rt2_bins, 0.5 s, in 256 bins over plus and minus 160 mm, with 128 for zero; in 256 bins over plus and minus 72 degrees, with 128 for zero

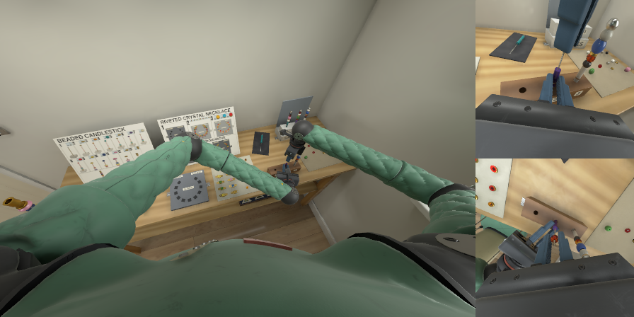R 598 -299 147, 0 1 -100, 79 -61 0, 15. L 590 -297 71, 92 -20 -33, -21 -98 0, 9. Base. Camera 134 -10 847, 56 -2 -83, -4 -100 0

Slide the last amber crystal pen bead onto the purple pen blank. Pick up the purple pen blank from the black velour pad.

0 128 128 99 128 128 128 230 128 128 128 128 128 128 254 128 128 128
